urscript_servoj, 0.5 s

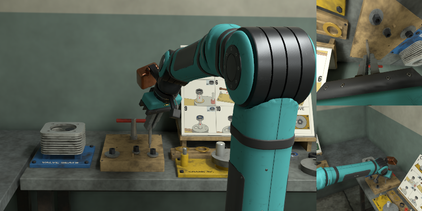R joints 13 -9 114 18 46 -34, 660 -92 944, 52 10 -85, -20 98 0, 8. Camera -537 466 1354, 87 -42 -26, -43 -90 2
servoj([0.2327, -0.1548, 1.9901, 0.3075, 0.8099, -0.5896])
rq_move(237)

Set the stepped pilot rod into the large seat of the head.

servoj([0.2321, -0.1654, 1.9276, 0.2873, 0.8791, -0.5601])
rq_move(255)
